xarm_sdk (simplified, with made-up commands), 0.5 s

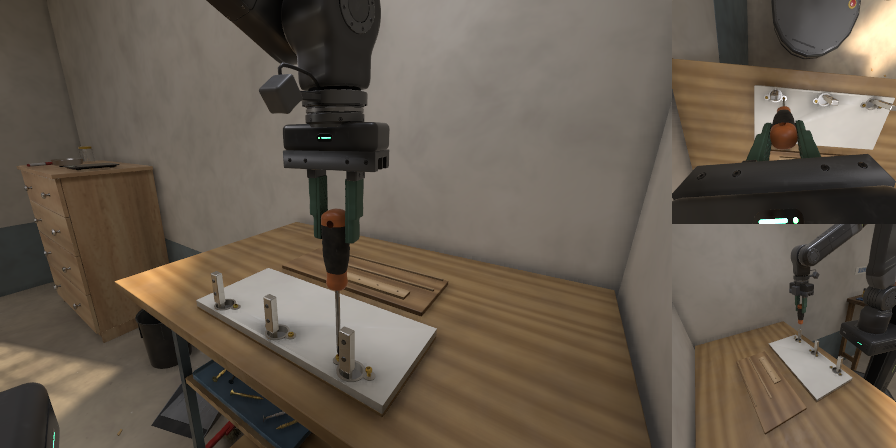R 472 -51 1009, 0 0 -100, -40 92 0, 31. Base. Camera 248 -323 1120, 61 74 -28, 77 -64 -1
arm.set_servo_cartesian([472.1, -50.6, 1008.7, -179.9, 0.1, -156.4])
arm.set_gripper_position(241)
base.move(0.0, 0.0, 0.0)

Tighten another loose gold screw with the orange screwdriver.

arm.set_servo_cartesian([473.1, -51.7, 1009.6, -180.0, 0.0, -91.4])
arm.set_gripper_position(174)
base.move(-0.2, -0.1, 0.0)
